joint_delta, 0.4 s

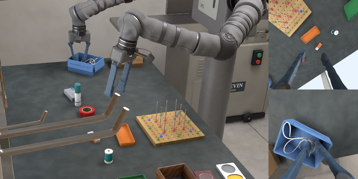R joints 73 23 -80 60 107 -102 164, 659 -187 29, 0 0 -100, 99 -11 0, 16. L joints 71 46 -52 70 106 -118 3, 669 419 186, 20 -3 -98, 78 61 14, 62. Camera 1106 1764 899, -32 -84 -45, -94 33 5

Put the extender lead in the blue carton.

R532513501529539457534500
